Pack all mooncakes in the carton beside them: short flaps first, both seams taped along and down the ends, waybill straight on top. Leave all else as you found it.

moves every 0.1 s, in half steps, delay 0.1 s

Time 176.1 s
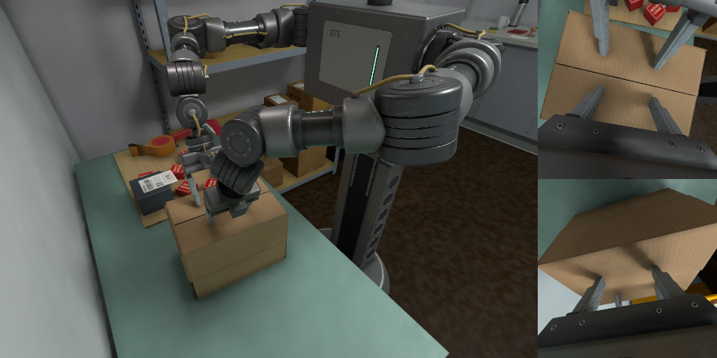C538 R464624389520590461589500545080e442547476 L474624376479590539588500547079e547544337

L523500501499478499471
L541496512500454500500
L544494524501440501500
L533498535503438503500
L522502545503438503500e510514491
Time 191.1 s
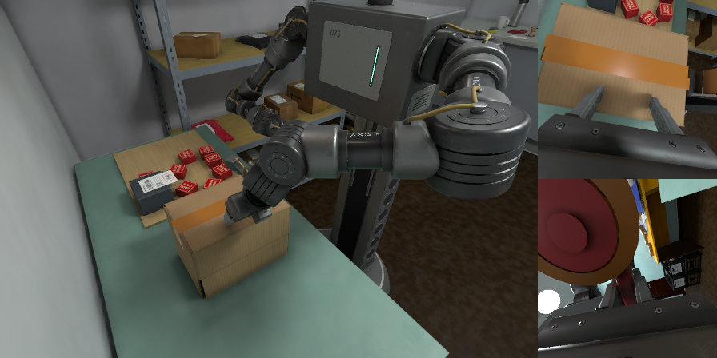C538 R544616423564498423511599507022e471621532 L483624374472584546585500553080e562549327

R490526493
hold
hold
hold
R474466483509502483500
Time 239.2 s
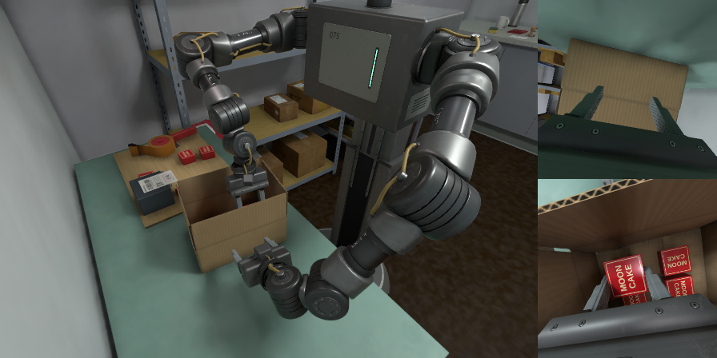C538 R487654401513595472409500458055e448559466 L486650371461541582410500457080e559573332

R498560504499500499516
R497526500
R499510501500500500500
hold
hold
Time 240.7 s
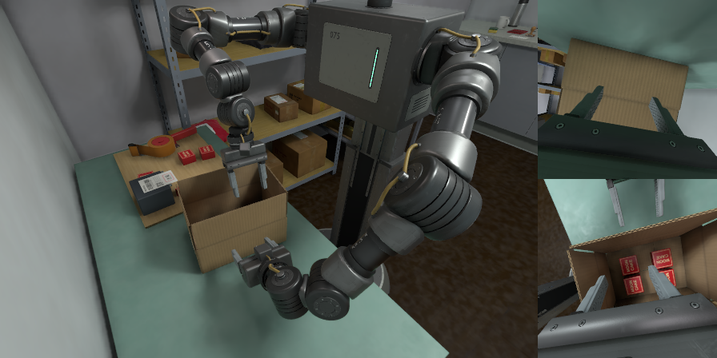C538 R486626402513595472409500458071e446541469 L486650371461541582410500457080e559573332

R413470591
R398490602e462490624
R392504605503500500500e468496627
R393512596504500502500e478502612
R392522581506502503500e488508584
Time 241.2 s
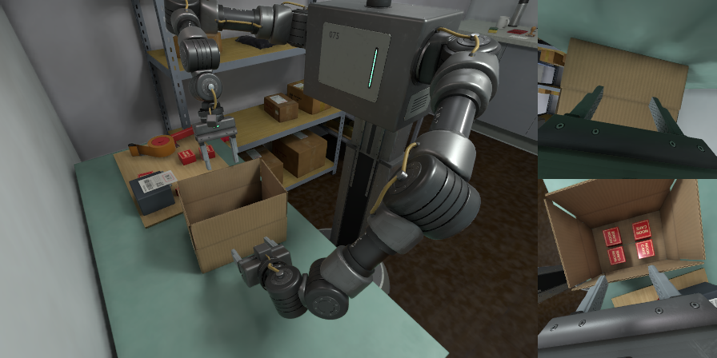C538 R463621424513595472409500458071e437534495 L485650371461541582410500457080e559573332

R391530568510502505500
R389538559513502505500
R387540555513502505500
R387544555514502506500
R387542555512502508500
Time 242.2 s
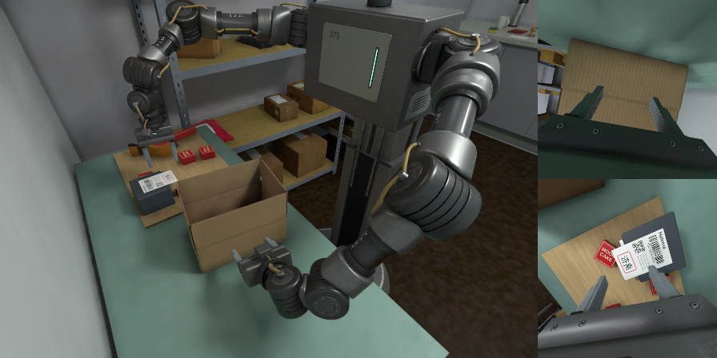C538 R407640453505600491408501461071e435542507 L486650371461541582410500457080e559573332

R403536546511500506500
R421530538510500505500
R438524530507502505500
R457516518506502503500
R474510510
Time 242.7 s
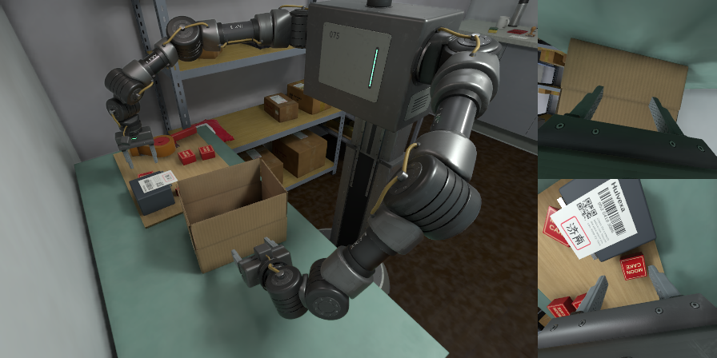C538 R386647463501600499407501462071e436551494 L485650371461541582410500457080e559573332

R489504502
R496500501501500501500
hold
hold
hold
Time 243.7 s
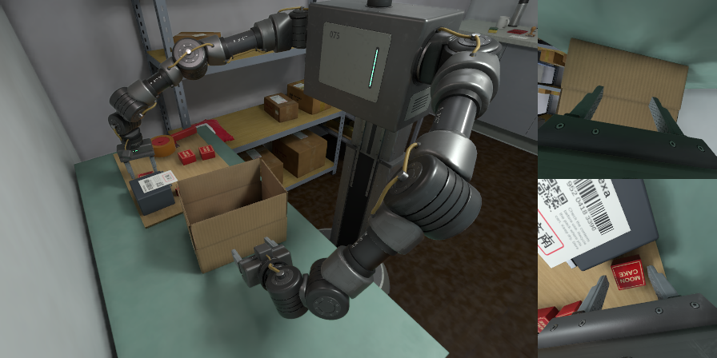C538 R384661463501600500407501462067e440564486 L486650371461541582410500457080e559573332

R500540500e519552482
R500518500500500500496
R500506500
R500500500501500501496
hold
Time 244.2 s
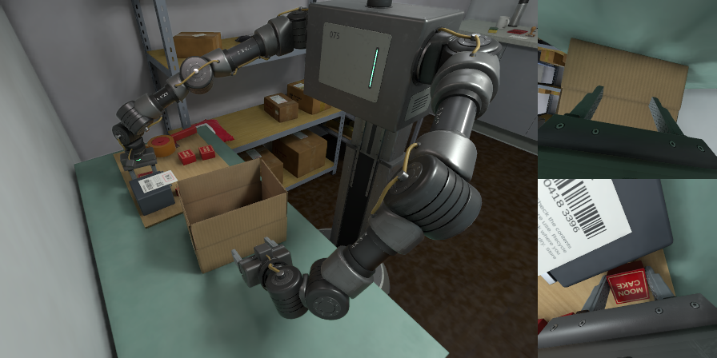C538 R384668463501600500407501462057e444576481 L486650371461541582410500457080e559573332

R500500500500500500496
hold
R500500500500500500496
R500490500
R500472500
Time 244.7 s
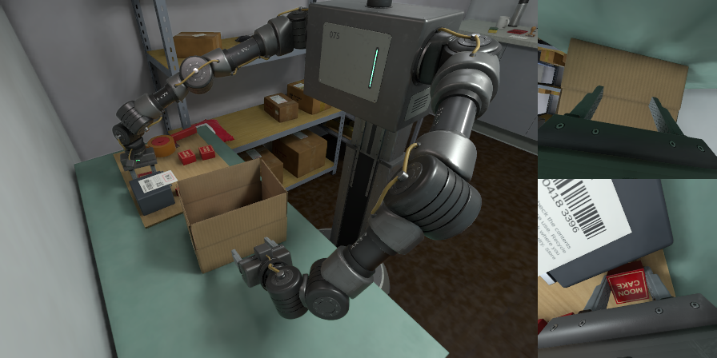C538 R384668463500600500408500462055e444575481 L486650371461541582410500457080e559573332

R499440501
R501406501
R504378499
R507366496
R525376483
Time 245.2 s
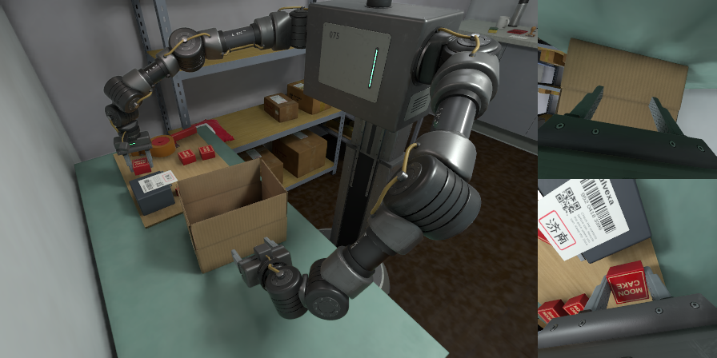C538 R384648463500600500408500462055e438558489 L485650371461541582410500457080e559573332

R552398462
R582428441500498500500
R602450425
R612462415499498499500
R617464411500498497500
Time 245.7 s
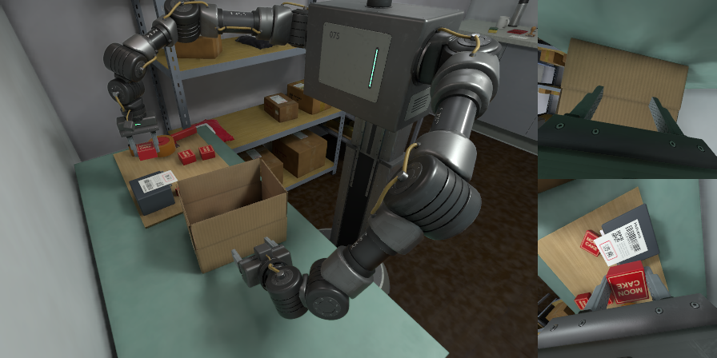C538 R401628451499600500408499461055e436538497 L486650371461541582410500457080e559573332

R618466413500498497500
R618464410500496500500e519460447
R617466411e524460437
R615468410e528468428
R611476405500498497500e533484418
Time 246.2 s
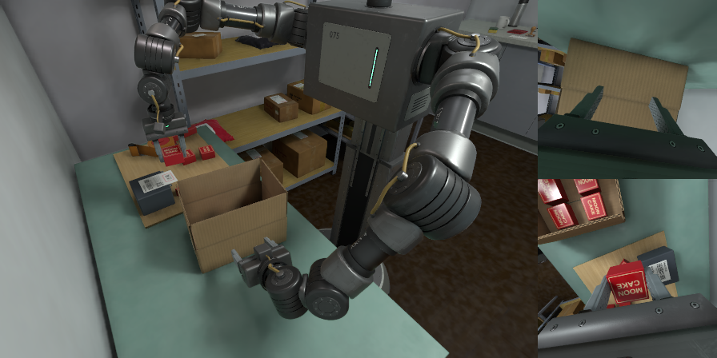C538 R430619429499600500409499459055e440530488 L486650371461541582410500457080e559573332

R606482400e545478404
R598494399e552482400
R587510406
R565542429
R537580460
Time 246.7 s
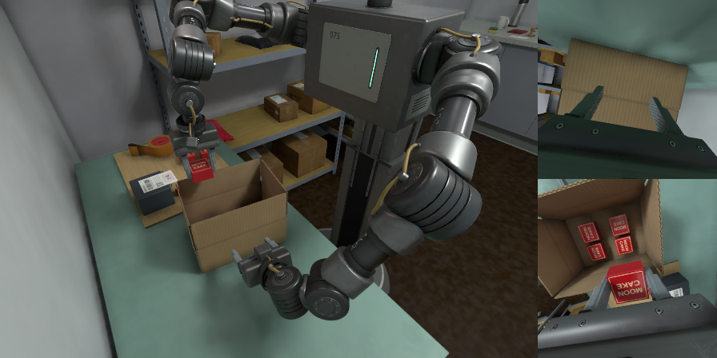C538 R455618406500600500409500458055e451526465 L486650371461541582410500457080e559573332

R510608488
R499626501
R496628501
R500630500
R501608499
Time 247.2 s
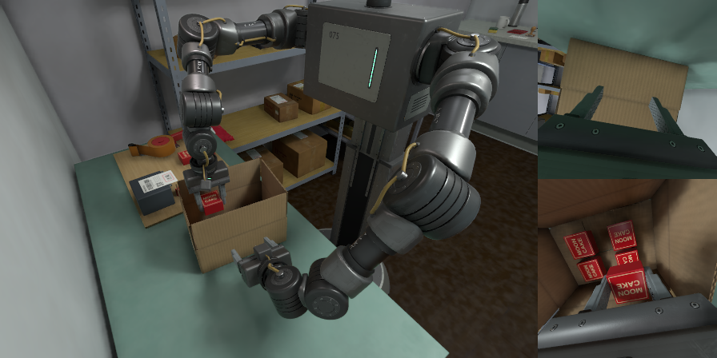C538 R458646403501600500409501458055e454545457 L485650371461541582410500457080e559573332

R501576501
R499542501499500501516
hold
hold
hold
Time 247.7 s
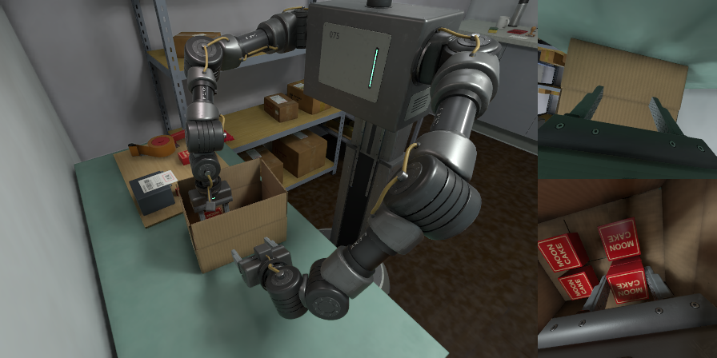C538 R458660402500600500409500458066e456557454 L485650371461541582410500457080e559573332

hold
hold
hold
hold
R501442501
R500384500
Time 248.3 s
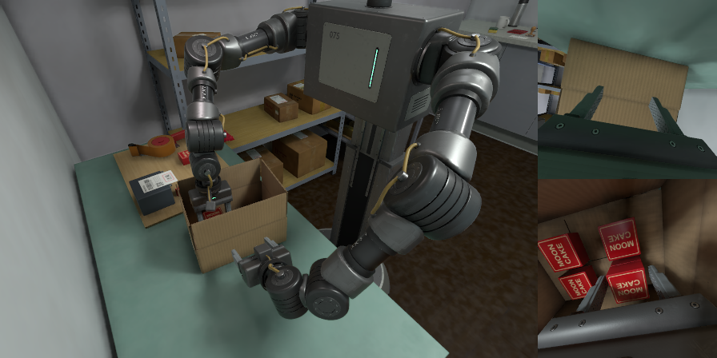C538 R458660403500600500409500458071e456557454 L486650371461541582410500457080e559573332

R499346499
R500350506
R492370521
R477398543
R456442579501498499500
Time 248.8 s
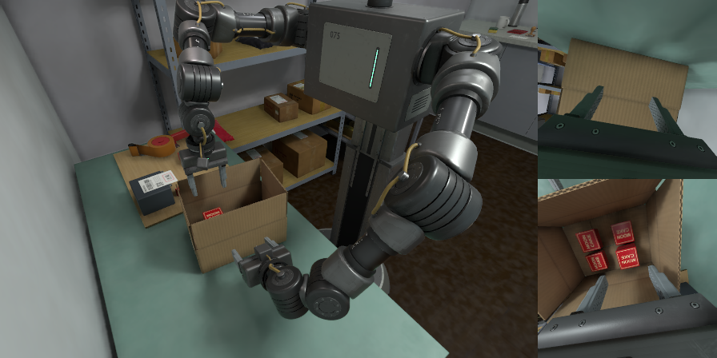C538 R457626405500600499409499458071e452535460 L486650371461541582410500457080e559573332

R439484608501494499500
R432522618501482499500
R433544608500468500500
R440564591500452500500
R443576580500442500500
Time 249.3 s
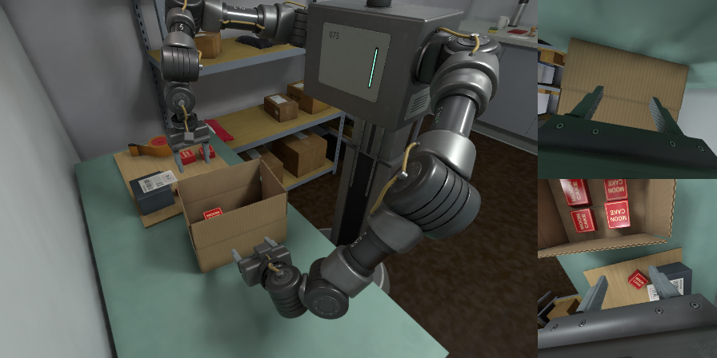C538 R442627430500600500417500445071e442531483 L485650371461541582410500457080e559573332

R446578571500440500500
R449574566501442501500
R458560555501452501500
R467548544500462500500
R478532529500474500500
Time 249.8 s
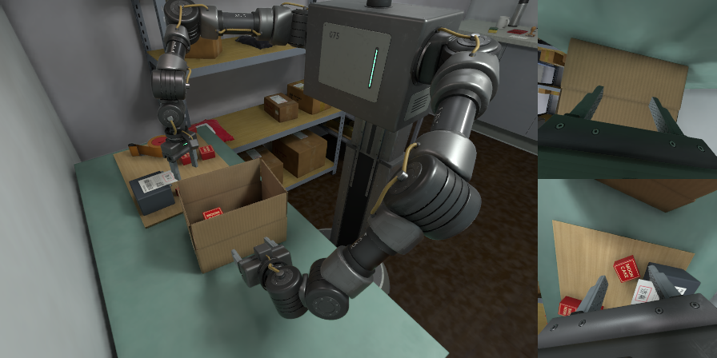C538 R429644446500600500451500413071e437540495 L485650371461541582410500457080e559573332

R487520515500484500500
R495508507
R497502503
hold
hold
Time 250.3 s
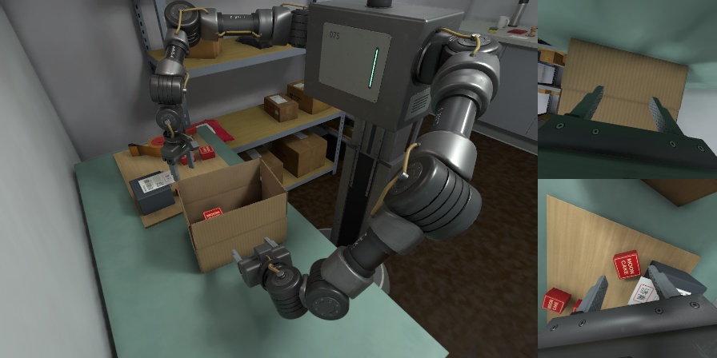C538 R427648449500600500460500408071e436542498 L486650371461541582410500457080e559573332

hold
R501534501
R501570501500500500496
R501590504
R500580500
R501560501
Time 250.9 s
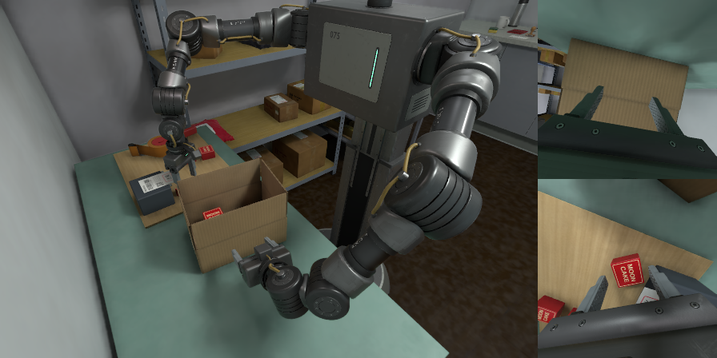C538 R427659449500600500460500409071e436550495 L486650371461541582410500457080e559573332

R501538501
R501518501
R500506500500500500496
hold
R500500500500500500496
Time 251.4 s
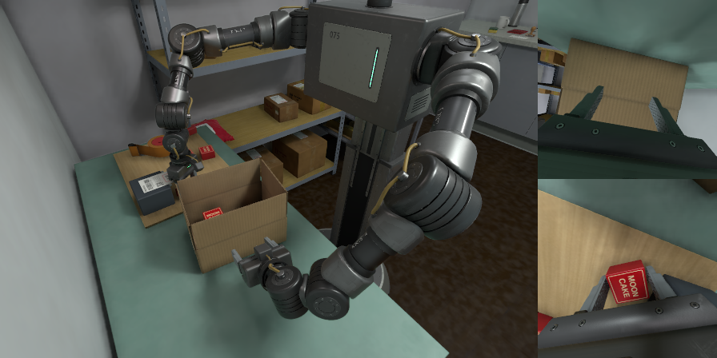C538 R427668449500600500460500408063e437557493 L486650371461541582410500457080e559573332

hold
R501500501500500500496
hold
R500500500500500500496
hold
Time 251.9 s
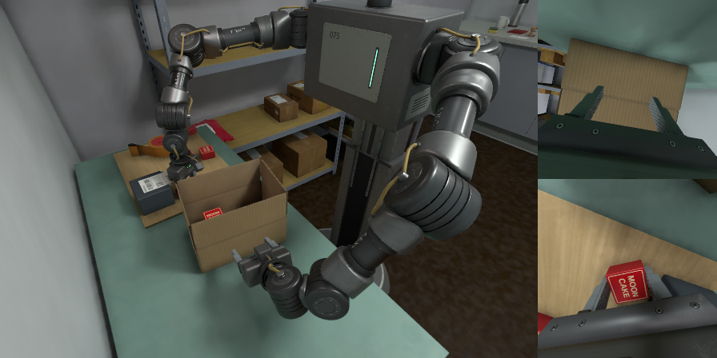C538 R427668449500600500460500408056e437557493 L486650371461541582410500457080e559573332

hold
R513484502500500500506
R525468504
R530444505
R528426504500502500500
R527396500500504500500
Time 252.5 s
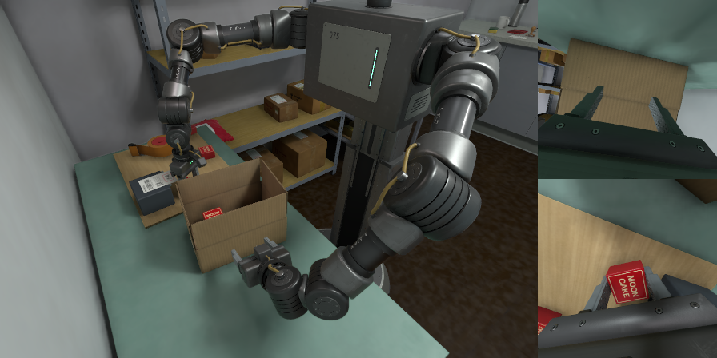C538 R430663450500600500460500409055e436552496 L485650371461541582410500457080e559573332

R530378494500510500500e502412520
R549378479500526500500e508414500
R572392466501546499500
R590406453501560499500
R597414446501566499500
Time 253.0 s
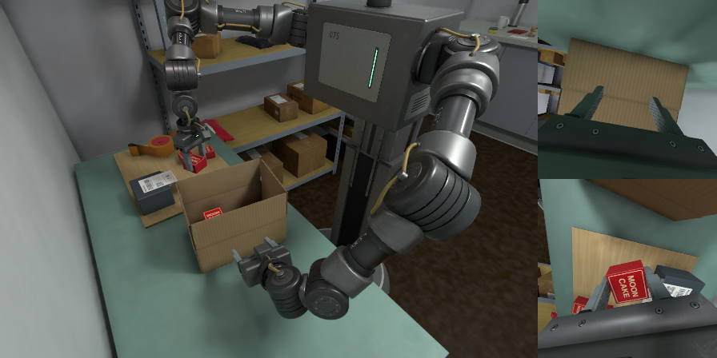C538 R441636447500600500444499417055e437534499 L486650371461541582410500457080e559573332

R603422438501566499500
R602432431500560500500
R601450418500542500500
R596470406500526500500e548478393
R587494403
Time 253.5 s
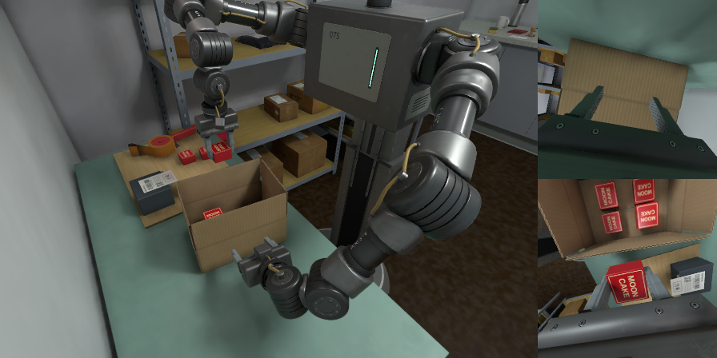C538 R466618431499600500411499454055e444524482 L486650371461541582410500457080e559573332

R574518410
R548560440
R522596471
R504620496
R497628503
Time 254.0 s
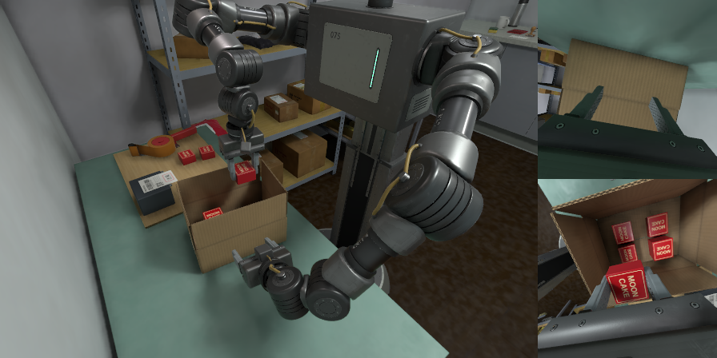C538 R482627413500600501409500458055e453531460 L486650371461541582410500457080e559573332

R499630501
R500624500e508590485
R501596501e509564489
R500560503499500501516e506540495
R498526504
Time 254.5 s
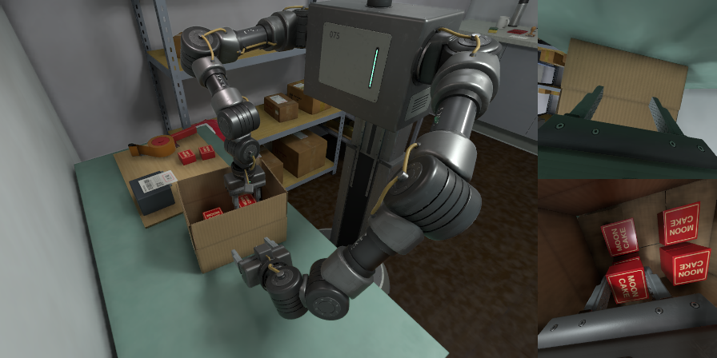C538 R482657413500600500409500458055e455553456 L486650371461541582410500457080e559573332

R499510501
hold
R500500500
hold
hold
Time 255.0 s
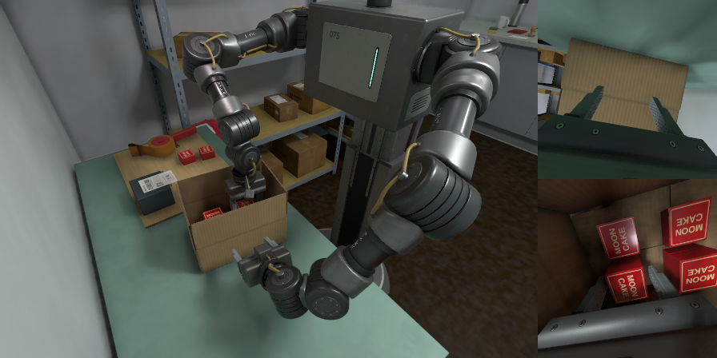C538 R481660413500600500409500458071e455556456 L486650371461541582410500457080e559573332

hold
R500444500
R500388500
R499352499
R501358504
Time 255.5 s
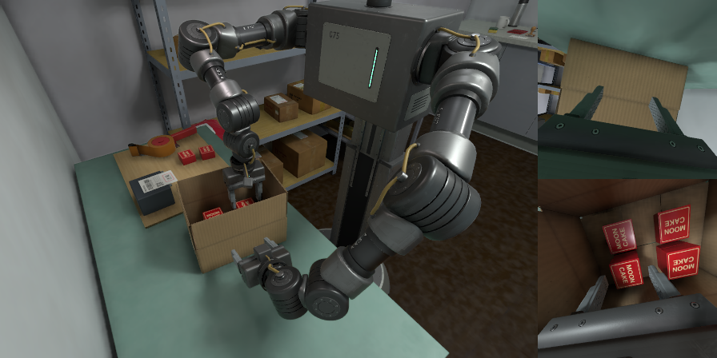C538 R481647413500600500409499458071e454548457 L485650371461541582410500457080e559573332

R495370515
R484390533501500499500
R466432569
R451472603e453468603
R444500619499500499500
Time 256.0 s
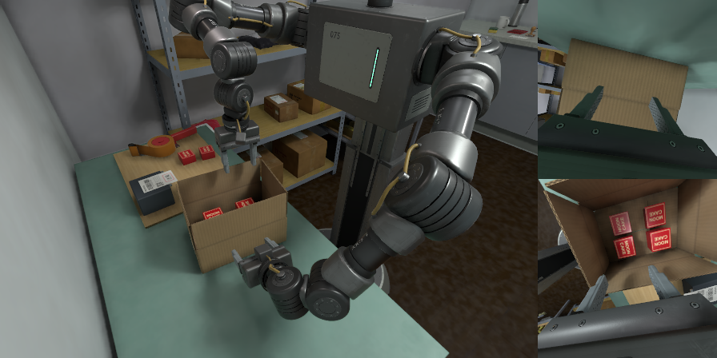C538 R477621422500600500409500458071e449527468 L486650371461541582410500457080e559573332

R444512622496500498500
R447524617494502497500
R450530608493502495500
R452534604490500495500
R452536604490500495500e487534648
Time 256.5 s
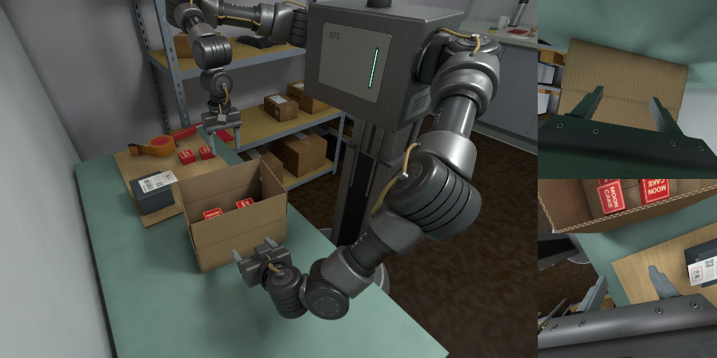C538 R463626451502600495409500459071e437530500 L486650371461541582410500457080e559573332

R453538606490502495500
R452536604490502495500
R452536604490502495500
R451536603490500495500
R452536604489500497500
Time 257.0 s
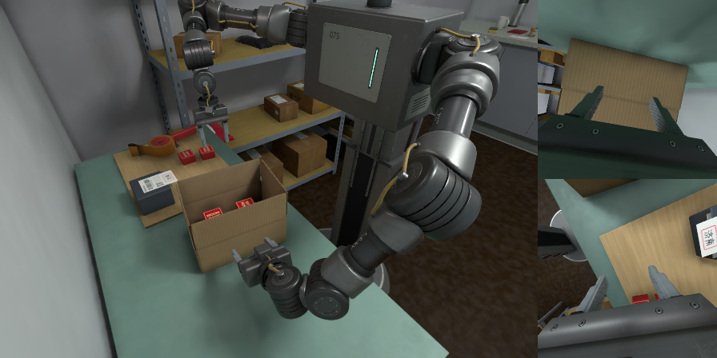C538 R451635477506599486408500460071e438540538 L486650371461541582410500457080e559573332

R452536604489500497500e554528627
R450536606489502497500
R452534601490502495500
R455532596490500495500
R460528586492500497500
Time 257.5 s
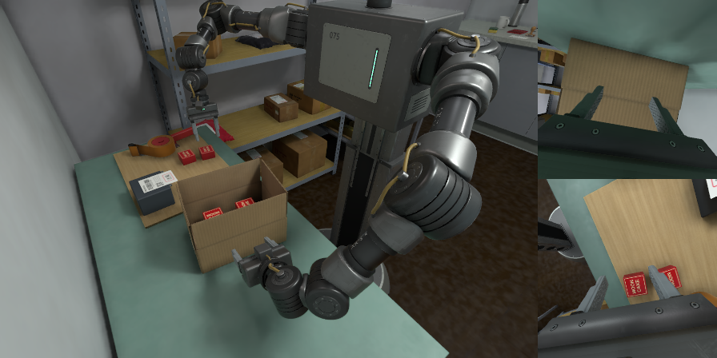C538 R438644502510597477408500460071e450548567 L486650371461541582410500457080e559573332

R468524568493500498500
R474520554496500498500
R483512538
R489506524499502499500
R495502510
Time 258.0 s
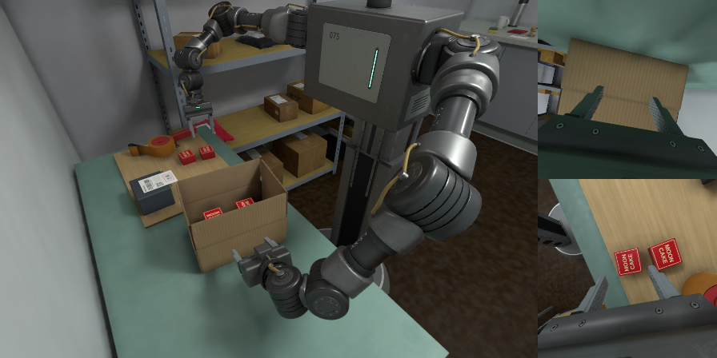C538 R431649517512595472408500460071e458551577 L486650371461541582410500457080e559573332

R497502503
hold
hold
hold
R503532489500502500500
R505566479500504500496
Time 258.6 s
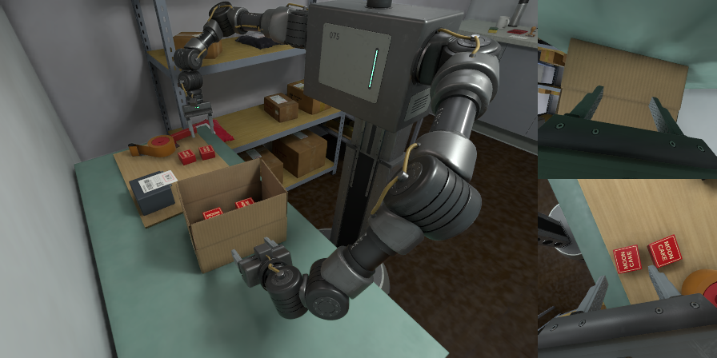C538 R431649518512595472408500461071e458552577 L486650371461541582410500457080e559573332

R508584476
R507576478e477532467
R508556482499500501496
R506538489
R503518494499500501496
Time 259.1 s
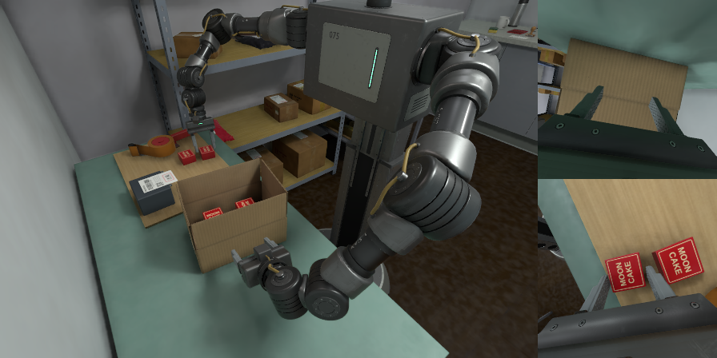C538 R432666512512595472407501462063e452557569 L485650371461541582410500457080e559573332

hold
R500500500500500500496
hold
R501498501500500500496
hold
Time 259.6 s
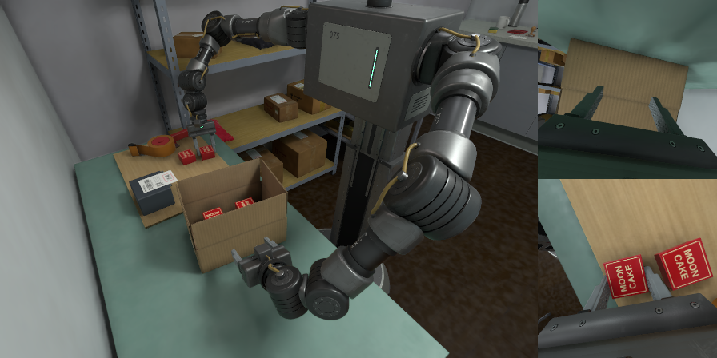C538 R433668512512595471407500462056e451559568 L485650371461541582410500457080e559573332

hold
R500480500500500500506
R500458497
R504428483
R507412463
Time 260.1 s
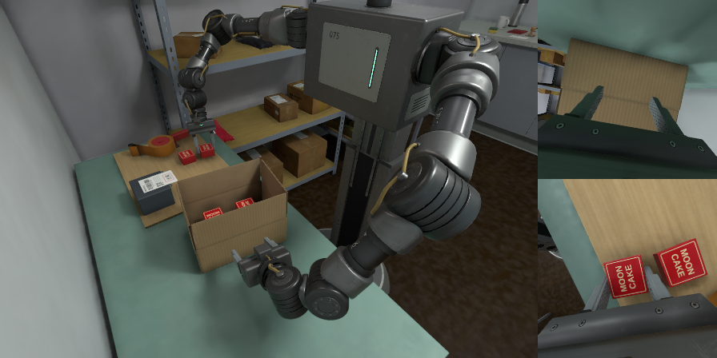C538 R433664512512595471407500463055e453557570 L485650371461541582410500457080e559573332

R513414428
R520428397501498499500
R525438374
R524440367500498500500e447476416
R527438364500498500500e446470403
